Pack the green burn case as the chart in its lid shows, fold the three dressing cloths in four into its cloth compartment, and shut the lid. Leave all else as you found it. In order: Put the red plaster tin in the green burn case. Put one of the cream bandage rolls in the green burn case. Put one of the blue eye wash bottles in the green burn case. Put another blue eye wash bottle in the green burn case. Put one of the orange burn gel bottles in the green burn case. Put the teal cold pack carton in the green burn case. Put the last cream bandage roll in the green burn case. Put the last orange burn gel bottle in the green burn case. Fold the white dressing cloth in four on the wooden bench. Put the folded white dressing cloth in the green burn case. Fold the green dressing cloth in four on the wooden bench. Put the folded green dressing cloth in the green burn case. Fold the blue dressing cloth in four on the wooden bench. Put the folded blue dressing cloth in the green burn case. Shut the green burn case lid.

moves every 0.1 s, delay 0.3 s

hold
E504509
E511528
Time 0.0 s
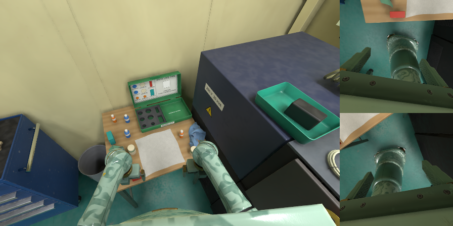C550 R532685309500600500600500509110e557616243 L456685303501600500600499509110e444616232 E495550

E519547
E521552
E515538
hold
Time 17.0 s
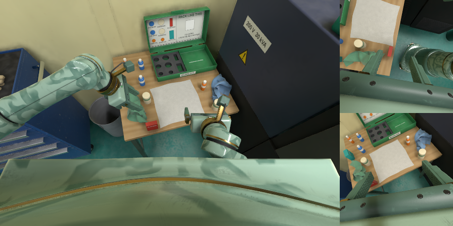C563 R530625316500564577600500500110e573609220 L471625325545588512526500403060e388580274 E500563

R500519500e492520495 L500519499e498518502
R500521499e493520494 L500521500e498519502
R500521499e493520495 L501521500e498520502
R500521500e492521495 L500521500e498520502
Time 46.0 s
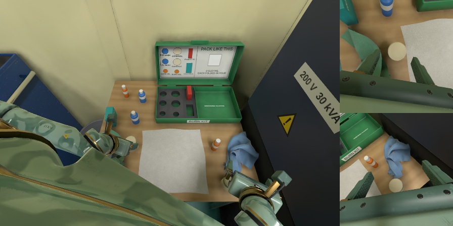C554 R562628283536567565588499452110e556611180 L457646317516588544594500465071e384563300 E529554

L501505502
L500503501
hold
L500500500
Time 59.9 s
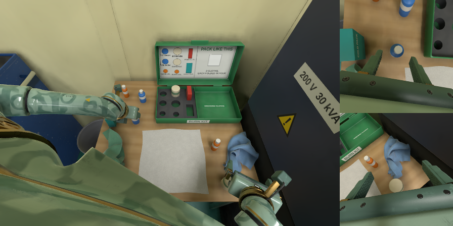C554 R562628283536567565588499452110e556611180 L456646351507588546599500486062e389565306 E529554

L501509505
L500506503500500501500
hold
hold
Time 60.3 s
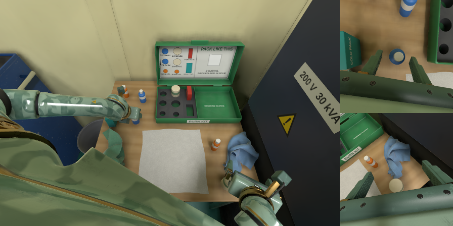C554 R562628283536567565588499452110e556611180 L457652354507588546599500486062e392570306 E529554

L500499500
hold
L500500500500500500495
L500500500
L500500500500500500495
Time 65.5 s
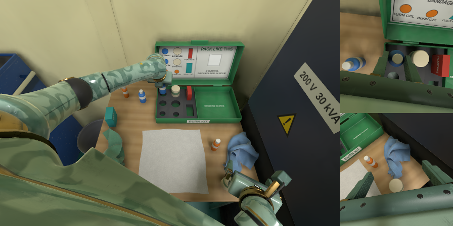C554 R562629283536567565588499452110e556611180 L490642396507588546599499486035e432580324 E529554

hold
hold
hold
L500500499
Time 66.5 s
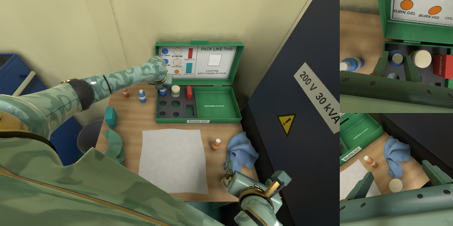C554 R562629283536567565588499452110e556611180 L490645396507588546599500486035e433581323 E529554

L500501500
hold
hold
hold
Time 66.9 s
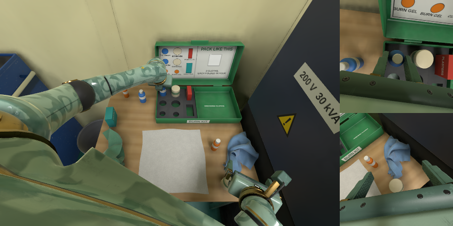C554 R562629283536567565588499452110e556611180 L490646396507588546599499486035e433582323 E529554

L500500499
L500501499
L500503499
L500505500
L500506500
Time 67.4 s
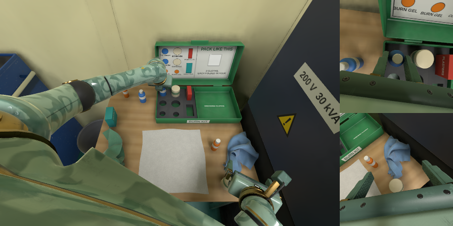C554 R562629283536567565588499452110e556611180 L490647395507588546599500486035e433582323 E529554

L500507500
L500506499
L500505499
L500504500
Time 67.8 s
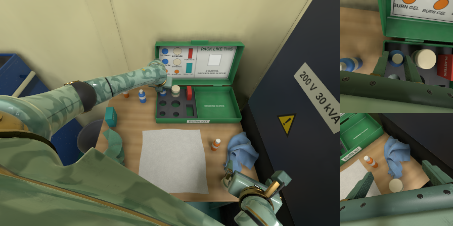C554 R562629283536567565588499452110e556611180 L491649395507588546599499485035e434583323 E529554

L500503500
hold
hold
hold
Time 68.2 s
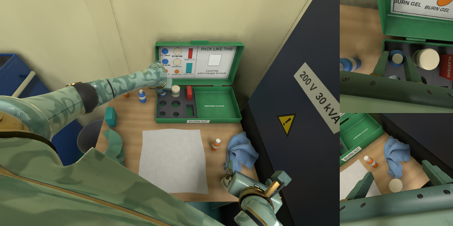C554 R562629283536567565588499452110e556611180 L490651395507588546599499486035e435584322 E529554

hold
L500499500500500500510
hold
hold
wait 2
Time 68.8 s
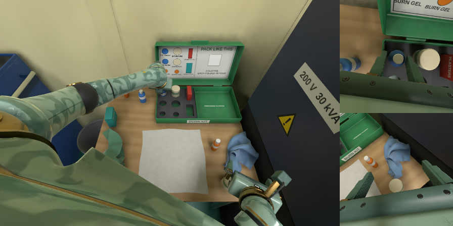C554 R562629283536567565588499452110e556611180 L491651396507588546599499486045e435584322 E529554

hold
L500497498
L499493497
L499488495
L499484494500500500503e489494503
L497480492
L494478491500500500505
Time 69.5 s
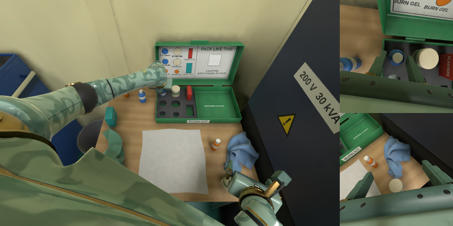C554 R562629283536567565588499452110e556611180 L490650395507588547599499485045e433583322 E529554

L489480489
L482483487500500500505
L472487486
L465490486499500500504
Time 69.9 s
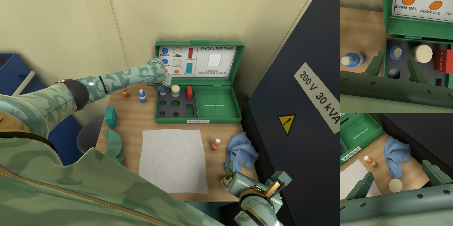C554 R562628283536567565588499452110e556611180 L489641391507588547599499485053e426580323 E529554

L460493485
L460495485
L465500489500500501500
L472505494
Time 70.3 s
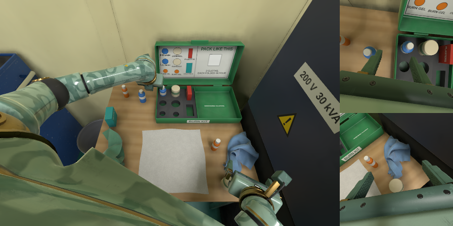C554 R562628283536567565588499452110e556611180 L479637386507588547599499485062e415577320 E529554

L481510500
L489512503
L495511504
L499508504
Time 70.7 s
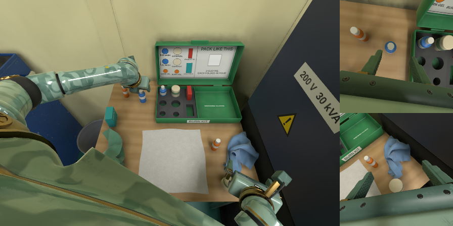C554 R562628283536567565588499452110e556611180 L465636382507588547599500485062e403571316 E529554

L500504502
hold
L500500500
hold
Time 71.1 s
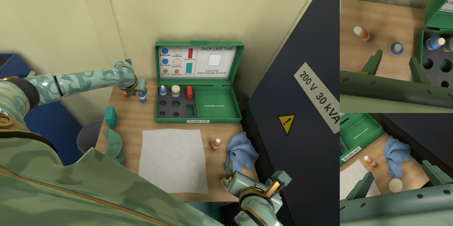C554 R562628283536567565588499452110e556611180 L461641383507588546599500485062e403572315 E529554

hold
L501501501
L501504502
L501508504
L500511506
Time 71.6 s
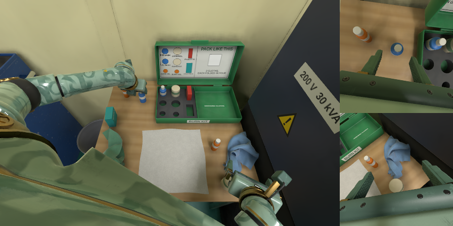C554 R562628283536567565588499452110e556611180 L461641383507588546599500485062e403573315 E529554

L501514508
L501516509
L501516508
L501513507
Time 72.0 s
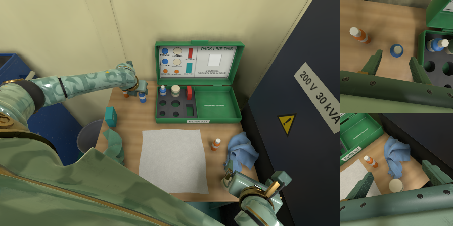C554 R562628283536567565588499452110e556611180 L462645385507588546599500485062e405574315 E529554

L501509505
L500506503
hold
hold
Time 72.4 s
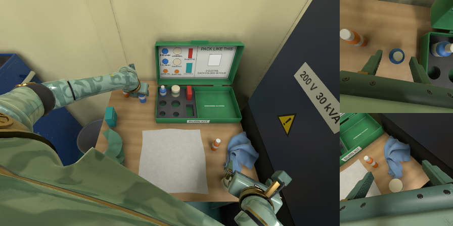C554 R562628283536567565588499452110e556611180 L462651389507588546599500485062e409578316 E529554

hold
hold
L500500500500500500495
hold
hold
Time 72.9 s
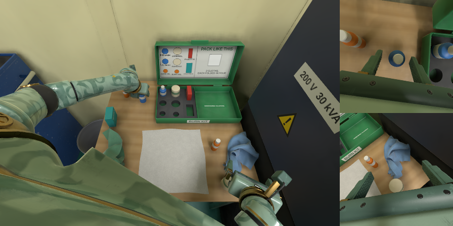C554 R562628283536567565588499452110e556611180 L462653389507588546599500485062e411579316 E529554

L500499500500500500495
hold
L500499500500500500495
hold
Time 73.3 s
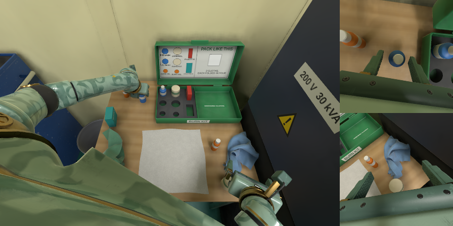C554 R562628283536567565588499452110e556611180 L462653390507588546599500485057e411579316 E529554

L500500500500500500495
hold
L500500500500500500495
hold
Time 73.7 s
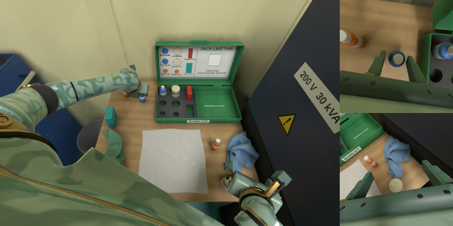C554 R562628283536567565588499452110e556611180 L462653390507588546599500485042e411579316 E529554

L500499499500500500495
hold
L500499500500500500495
hold
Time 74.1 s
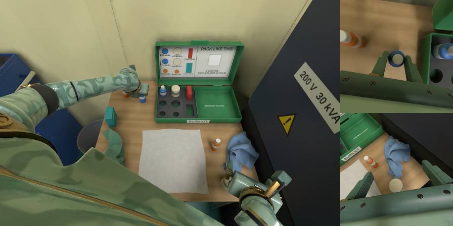C554 R562628283536567565588499452110e556611180 L462653390507588546599500485037e411579316 E529554

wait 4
L500499499
hold
hold
hold
L500496500
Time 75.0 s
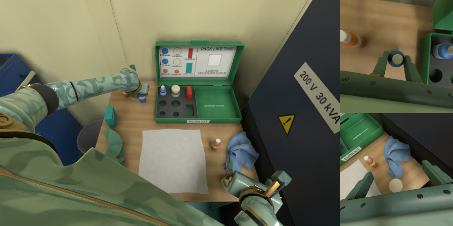C554 R562628283536567565588499452110e556611180 L462653389507588546599500485035e411579316 E529554

L500492500
L500487500
L500482499
L501477498e492487503
L503474496
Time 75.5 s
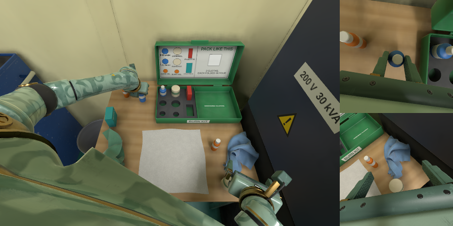C554 R562628283536567565588499452110e556611180 L462651389507588546599500485035e410578316 E529554

L507474491
L512477485
L519481482
L526485480
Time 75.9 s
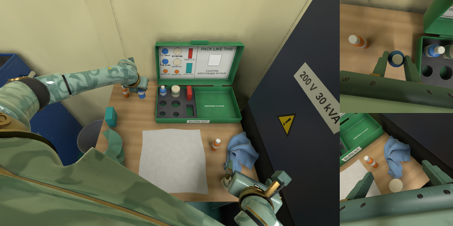C554 R562628283536567565588499452110e556611180 L463642388507588546599500485035e407574317 E529554

L533491482
L536497486
L536504491
L532508496501500499500
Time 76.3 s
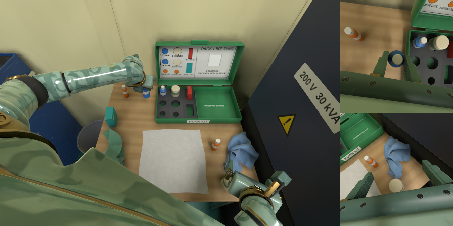C554 R562628283536567565588499452110e556611180 L474634380507588546599500486035e408574318 E529554

L525510501
L519510502
L512508502500500500500
L507505502
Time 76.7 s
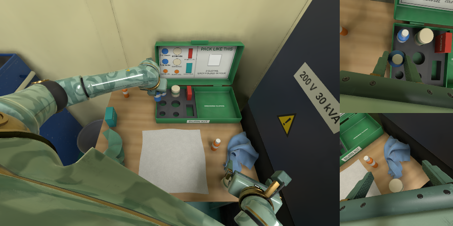C554 R562628283536567565588499452110e556611180 L487637378507588547599500486035e419580320 E529554

L503502501
hold
hold
L500500500
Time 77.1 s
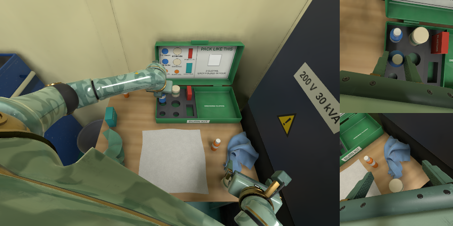C554 R562628283536567565588499452110e556611180 L490639379507588547599500486035e423582320 E529554

L500501500
L500503500
L500505499
L500505500
L500506500
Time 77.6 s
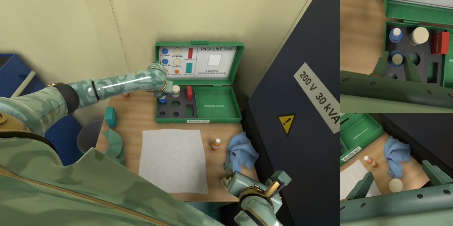C554 R562628283536567565588499452110e556611180 L491640379507588547599500486035e423582320 E529554

L500506500
L500506500
L500505500
L500505499
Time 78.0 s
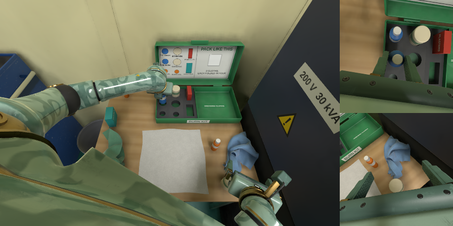C554 R562628283536567565588499452110e556611180 L491642379507588547599500486035e424583320 E529554

L500505499
L500504500
L500503500
hold
